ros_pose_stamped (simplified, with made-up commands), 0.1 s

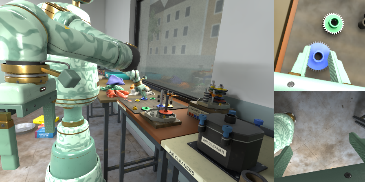R 141 -580 165, 0 0 -100, 0 -100 0, 110. L 455 358 26, 46 19 -87, 38 -93 0, 35. Base. Camera 322 -858 338, 5 98 -21, 100 -4 6
right_pose: {position: {x: 0.1407, y: -0.5797, z: 0.1654}, orientation: {x: 1.000, y: 0.000, z: 0.000, w: 0.000}}
right_gripper: {position: 0.1100}
left_pose: {position: {x: 0.4549, y: 0.3575, z: 0.0265}, orientation: {x: -0.948, y: -0.187, z: -0.253, w: 0.049}}
left_gripper: {position: 0.0349}
base: {forward: 0.0000, left: 0.0000, turn_left: 0.000}

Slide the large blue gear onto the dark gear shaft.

right_pose: {position: {x: 0.1406, y: -0.5798, z: 0.1654}, orientation: {x: 1.000, y: 0.000, z: 0.000, w: 0.000}}
left_pose: {position: {x: 0.4552, y: 0.3575, z: 0.0271}, orientation: {x: -0.949, y: -0.183, z: -0.253, w: 0.048}}
left_gripper: {position: 0.0000}
base: {forward: 0.0001, left: -0.0001, turn_left: 0.000}
